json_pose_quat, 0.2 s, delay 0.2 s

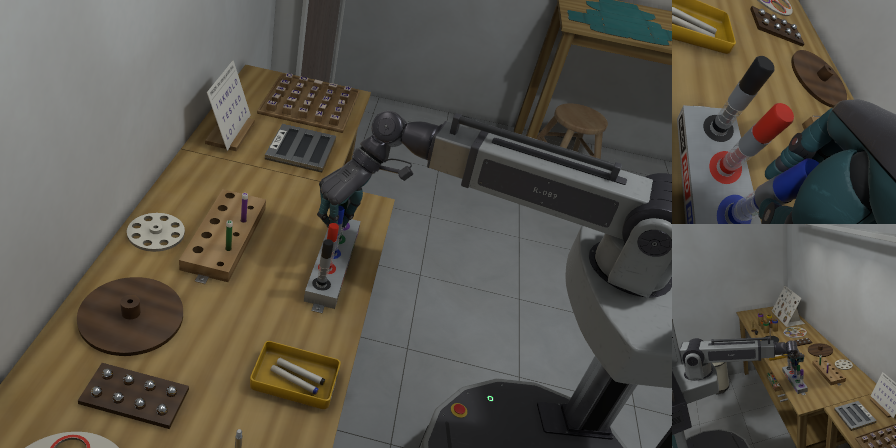R 621 -137 118, 1 2 -100, 81 59 2, 13, tips 16 33 121, 25 61 122, 6 61 123, -8 28 64, -17 31 56. Camera 711 992 1021, -6 -78 -62, -99 -3 13
{"arm": {"position": [0.621, -0.137, 0.118], "rotation": [0.002, -0.451, -0.892, -0.012], "gripper": 0.013, "thumb": [0.016, 0.033, 0.121], "index": [0.025, 0.061, 0.122], "middle": [0.006, 0.061, 0.123], "ring": [-0.008, 0.028, 0.064], "little": [-0.017, 0.031, 0.056]}}

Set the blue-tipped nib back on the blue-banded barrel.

{"arm": {"position": [0.621, -0.137, 0.110], "rotation": [0.002, -0.451, -0.892, -0.011], "gripper": 0.012, "thumb": [0.016, 0.032, 0.121], "index": [0.025, 0.061, 0.123], "ring": [-0.008, 0.028, 0.065], "little": [-0.017, 0.031, 0.057]}}
